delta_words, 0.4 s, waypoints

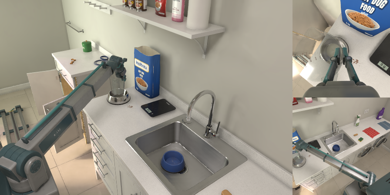R -169 784 1565, 14 84 53, 94 6 -35, 6. Camera 1887, 0 52 86, 100 0 0

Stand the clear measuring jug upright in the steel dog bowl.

R left 1 down 55 away 14 tipaway 0 close 5
